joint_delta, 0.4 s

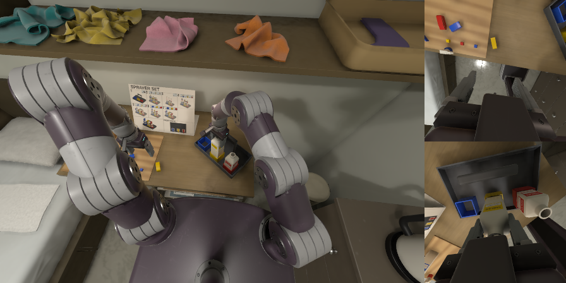R joints -27 56 6 80 1 39 64, 490 33 183, -1 1 -100, -62 -79 0, 55. L joints 32 13 21 117 0 29 -32, 327 358 285, 0 0 -100, 0 -100 0, 82. Torso joints 821. Base. Camera 13 10 904, 55 6 -84, 11 -99 0

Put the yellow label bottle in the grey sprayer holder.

R500504501498500497500490 B500500500
